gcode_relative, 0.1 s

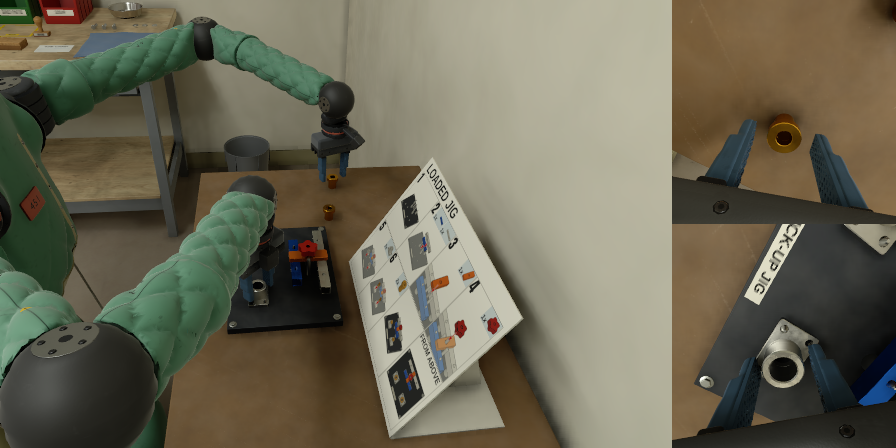R 563 -215 42, 0 0 -100, 77 64 1, 44. L 800 173 42, 0 0 -100, -97 -26 0, 50. Camera 519 -959 764, 20 77 -61, 97 -22 4

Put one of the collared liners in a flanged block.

T2 G91 G1 X0.0 Y0.2 Z-0.6
